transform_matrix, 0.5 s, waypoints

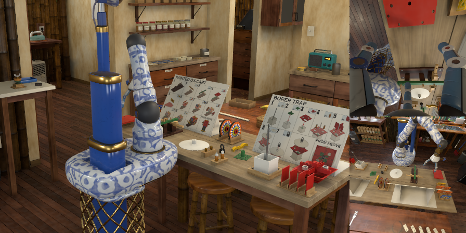R 317 389 143, -6 -2 -100, 82 -56 -4, 140, tips 0 -78 147, 67 39 147, -67 39 147. Base. Camera -1136 -1380 751, 68 68 -28, 71 -70 1
matrix: 0.562 0.825 -0.060 0.317 0.825 -0.564 -0.019 0.389 -0.050 -0.039 -0.998 0.143; gripper: 0.140; thumb: 0.000 -0.078 0.147; index: 0.067 0.039 0.147; middle: -0.067 0.039 0.147
base: 0.000 0.000 0.000

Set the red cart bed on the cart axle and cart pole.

matrix: 0.007 0.996 -0.089 0.291 1.000 -0.008 -0.005 0.505 -0.005 -0.089 -0.996 0.103; gripper: 0.141; thumb: 0.000 -0.079 0.147; index: 0.068 0.039 0.147
